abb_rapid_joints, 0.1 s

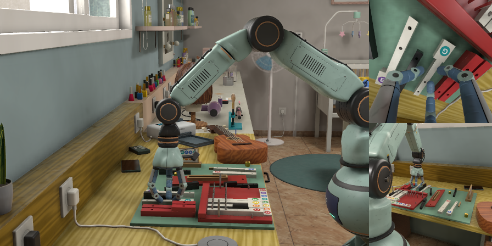R joints -12 39 85 5 45 -84, 533 147 33, 0 11 -99, -4 99 11, 32, tips 0 -24 147, 21 12 146, -21 12 146. Torso joints 196. Base. Camera 371 1483 521, 8 -98 -20, -100 -8 -1
MoveAbsJ [-12.2,39.0,84.9,5.3,44.6,-83.8], vmax, fine, tool0;
g_MoveTo 31.8;
Set_thumb [0.0,-23.6,147.1];
Set_index [20.6,12.0,146.4];
Set_middle [-20.9,12.3,146.4];
Set_torso [196.2];
Set_base [0.0,0.0,0.0];

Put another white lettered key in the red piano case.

MoveAbsJ [-11.9,38.8,85.2,5.3,44.5,-84.1], vmax, fine, tool0;
g_MoveTo 31.6;
Set_thumb [0.0,-23.7,147.1];
Set_index [20.0,11.9,146.4];
Set_middle [-21.0,12.3,146.3];
